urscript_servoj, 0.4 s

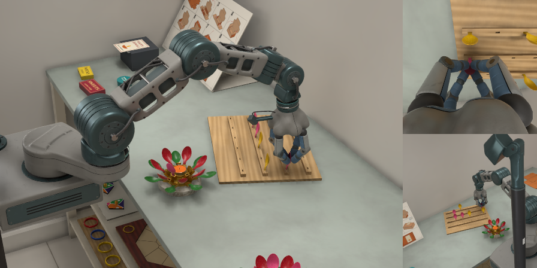R joints 57 -56 54 65 4 55 -24, 681 -157 64, 11 -4 -99, 93 36 9, 11, tips 0 -15 157, 15 0 156, 0 15 157, -15 0 156. Torso joints 584. Base. Camera -285 -1374 1085, 42 74 -53, 88 -48 1
servoj([0.9879, -0.9842, 0.9419, 1.1369, 0.0724, 0.9517, -0.4266])
rq_move(238)
set_thumb([0.000, -0.015, 0.157])
set_index([0.015, 0.000, 0.156])
set_middle([0.000, 0.015, 0.157])
set_ring([-0.015, 0.000, 0.156])
set_torso([0.584])
set_base([0.000, 0.000, 0.0000])

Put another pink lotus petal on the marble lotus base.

servoj([0.9935, -0.9925, 0.9233, 1.1485, 0.0738, 0.9584, -0.4255])
rq_move(255)
set_thumb([0.000, -0.011, 0.156])
set_index([0.012, 0.000, 0.155])
set_middle([0.000, 0.011, 0.155])
set_ring([-0.012, 0.000, 0.155])
set_base([0.000, 0.000, 0.0005])
